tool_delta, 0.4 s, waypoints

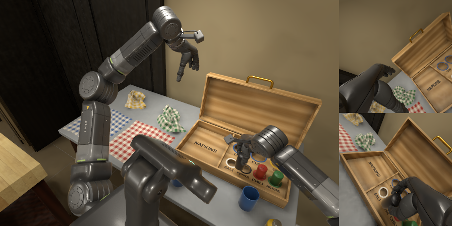R 271 587 475, 0 100 0, 16 0 99, 29, tips 15 23 124, 24 66 126, 7 68 125, -10 43 56, -22 41 51. L 67 334 678, 0 100 0, -62 0 -79, 96, tips 15 12 123, 21 -106 124, 4 -106 125, -13 -107 122, -28 -104 102. Base. Camera 724, -1 62 79, 100 1 0

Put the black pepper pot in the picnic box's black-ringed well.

R462530522500500508485t502520495i498489498m500490497r500500500l501499501 L500500500
